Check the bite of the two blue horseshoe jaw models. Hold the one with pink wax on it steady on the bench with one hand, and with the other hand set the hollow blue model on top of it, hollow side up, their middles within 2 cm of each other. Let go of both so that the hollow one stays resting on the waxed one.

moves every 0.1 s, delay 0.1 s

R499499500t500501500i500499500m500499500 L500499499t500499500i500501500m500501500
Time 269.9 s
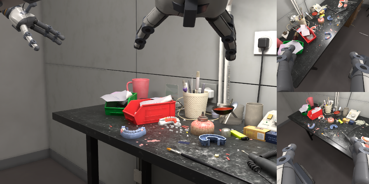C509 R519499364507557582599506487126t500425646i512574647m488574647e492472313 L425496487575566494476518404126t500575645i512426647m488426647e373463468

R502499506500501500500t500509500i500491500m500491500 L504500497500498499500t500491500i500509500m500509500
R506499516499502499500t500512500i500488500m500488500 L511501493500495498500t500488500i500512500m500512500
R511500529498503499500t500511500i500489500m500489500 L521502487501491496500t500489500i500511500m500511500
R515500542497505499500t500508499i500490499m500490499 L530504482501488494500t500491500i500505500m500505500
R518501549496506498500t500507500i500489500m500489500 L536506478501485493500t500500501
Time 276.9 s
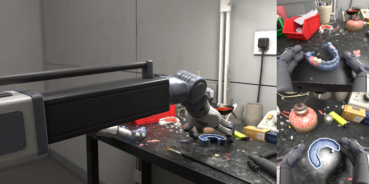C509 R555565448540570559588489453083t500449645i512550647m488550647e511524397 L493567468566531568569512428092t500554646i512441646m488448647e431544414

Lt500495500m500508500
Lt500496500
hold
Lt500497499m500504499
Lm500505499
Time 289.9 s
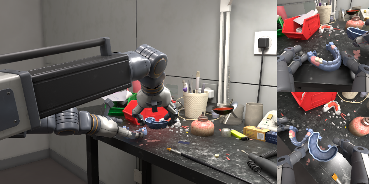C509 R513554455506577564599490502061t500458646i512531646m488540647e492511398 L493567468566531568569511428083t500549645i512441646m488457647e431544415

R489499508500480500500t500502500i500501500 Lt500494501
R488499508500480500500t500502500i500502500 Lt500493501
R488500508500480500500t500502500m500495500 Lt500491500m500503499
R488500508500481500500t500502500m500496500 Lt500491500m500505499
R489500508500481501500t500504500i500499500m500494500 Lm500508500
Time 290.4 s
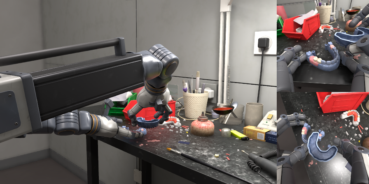C509 R506555459483577562592489539062t500457646i512532646m488540647e499512403 L493567468566531568569511428081t500545646i512441646m488453646e431544415

R489500507500482501500t500506499i500497499m500493499
R490500507500484500500t500508499m500492499
R489501507500489500500t500507499
R489503507500494500500t500504500i500500501m500493499
R492502505t500503500i500501501m500493499
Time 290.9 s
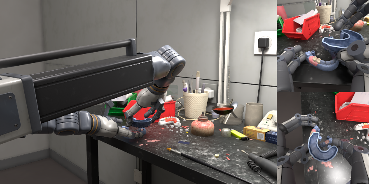C509 R501556462470577557582490556060t500458645i512530646m488540647e502512410 L493567468566531568569511428080t500544646i512441646m488453647e431544415

Rt500502500i500502501m500494500
Rt500502500i500502500
Rt500502500m500495500
hold
R497498501499500500500m500496499
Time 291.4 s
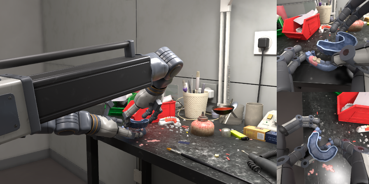C509 R500556463470576557582490557062t500457646i512532646m488539647e502513411 L493567468566531568569511428080t500544646i512441646m488453647e431544415

R493498503497499499500t500504500i500499500m500494499
R490499506496498499500t500506500i500498500
R489500507495498499500m500493500
R490502506496499500500
R493504503t500504500m500494500
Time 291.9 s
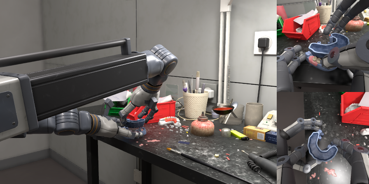C509 R496557466469580551581493559060t500458646i512531646m488540647e499511416 L493567468566531568569511428080t500544646i512441646m488453647e431544415

R496505501t500502500i500501500m500494499
R498504500
R499502500t500501500i500502500m500495499
hold
Rt500503500i500501500
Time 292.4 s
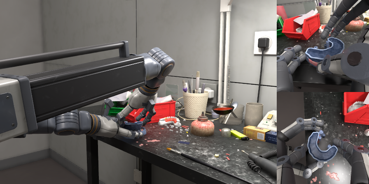C509 R496559466469580551581493559062t500456646i512532646m488539647e498513417 L493567468566531568569511428080t500544646i512441646m488453647e431544415

Rt500506500i500499500m500494500
Rt500507499i500497499m500493499
Rt500506500i500498500m500494500
Rt500501500i500499500m500498500
Rt500498500i500503500m500501500
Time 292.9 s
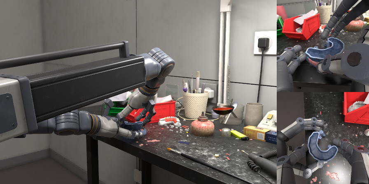C509 R496559466469580551581494559060t500457646i512530646m488540647e498513417 L493567468566531568569511428080t500544646i512441646m488453647e431544415

Rt500497500i500504500m500502500
Rt500496500i500506500m500503500
Rt500495500i500506500m500504500
Rt500493500i500515501m500508500
Rt500496500
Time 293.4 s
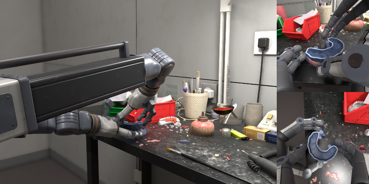C509 R496559466469580551581493559073t500451646i512538646m488544647e498513417 L493567468566531568569511428080t500544646i512441646m488453647e431544415

Ri500511500
hold
hold
hold
R501496497 Lt500501500m500502500
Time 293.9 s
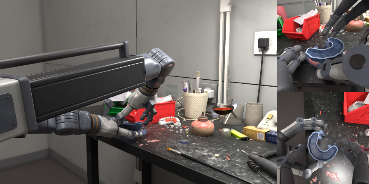C509 R496559466469580551581493559082t500450646i512549647m488549647e498513417 L493567468566531568569511428080t500544646i512441646m488453647e431544415

R502492494 Lt500499500m500500501
R503486490 Lt500501500i500498500m500498500
R504482487 Lt500502500i500497500m500497500
R505479485 Lt500504500i500495500m500497499
R505476485 L499497499t500509500i500495500m500492500
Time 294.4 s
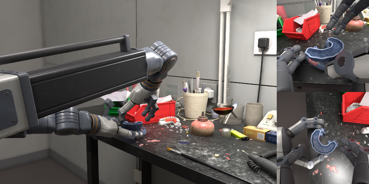C509 R497553461469580551581493559082t500450646i512549647m488549647e499508412 L493567468566531568569511428086t500547646i512438647m488450647e431544415

R505475485 L495494495t500510500i500499500
R505474485 L491489489t500509500i500503500m500494500
R505474486 L487480483i500506500
R504474487 L486471480i500505500
R504475489 L488464480t500502500
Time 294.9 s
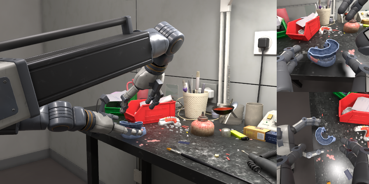C509 R500541454469580551581493559082t500450646i512549647m488549647e502497406 L489560463566531568569512428099t500557646i512441646m488443647e426538409

R503478490 L493462481
R502482492 L497465484
R501487494 L498472489
R501492497 L499483494
R500496499
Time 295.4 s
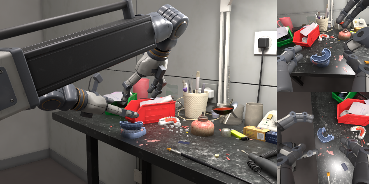C509 R502533451469580551581493559082t500450646i512549647m488549647e503491404 L487546456566531568569512428100t500559646i512442646m488442647e424527404

hold
hold
hold
hold
hold
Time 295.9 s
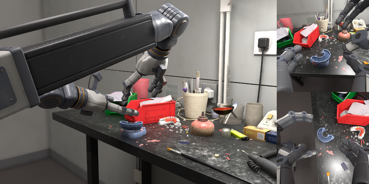C509 R502533451469580551581493559082t500450646i512549647m488549647e503491404 L487546456566531568569512428100t500559646i512442646m488442647e424527404

hold
hold
hold
hold
hold
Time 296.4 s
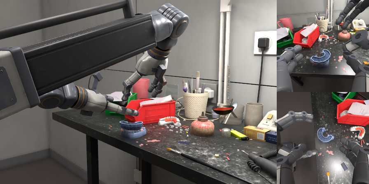C509 R502533451469580551581493559082t500450646i512549647m488549647e503491404 L487546456566531568569512428100t500559646i512442646m488442647e424527404

hold
hold
hold
hold
hold
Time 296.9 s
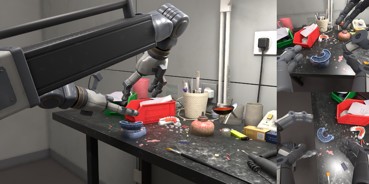C509 R502533451469580551581493559082t500450646i512549647m488549647e503491404 L487546456566531568569512428100t500559646i512442646m488442647e424527404

done
